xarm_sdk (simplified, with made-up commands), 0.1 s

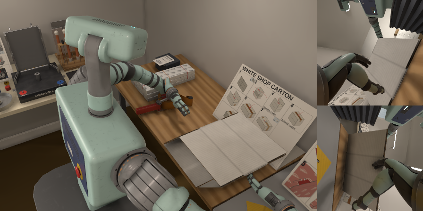R 502 -245 106, 59 64 -49, -48 77 42, 81, tips 13 -19 99, 18 98 99, 3 98 100. L 493 243 89, 20 -79 -58, 28 61 -74, 70, tips 13 2 104, 18 -81 105, 3 -81 105. Base. Camera -131 -599 997, 38 67 -64, 87 -49 0
right.set_servo_cartesian([501.5, -245.3, 105.9, 139.8, 49.9, 179.1])
right.set_gripper_position(850)
right.move_thumb(12.7, -19.0, 98.5)
right.move_index(17.7, 97.5, 99.3)
right.move_middle(3.0, 98.0, 100.2)
left.set_servo_cartesian([492.5, 243.5, 89.1, -128.1, 20.1, 179.1])
left.set_gripper_position(734)
left.move_thumb(13.0, 1.6, 104.4)
left.move_index(17.9, -80.7, 104.9)
left.move_middle(3.3, -80.6, 105.3)
base.move(0.0, 0.0, 0.0)

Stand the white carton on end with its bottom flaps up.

right.set_servo_cartesian([501.7, -245.0, 106.3, 140.0, 49.8, 179.4])
right.move_thumb(12.6, -18.8, 99.1)
right.move_index(17.7, 97.3, 99.4)
right.move_middle(3.9, 98.2, 99.7)
left.set_servo_cartesian([492.2, 243.1, 89.3, -128.1, 20.1, 179.1])
left.set_gripper_position(736)
left.move_thumb(12.9, 1.6, 104.3)
left.move_index(17.9, -80.6, 104.8)
left.move_middle(3.3, -80.8, 105.3)
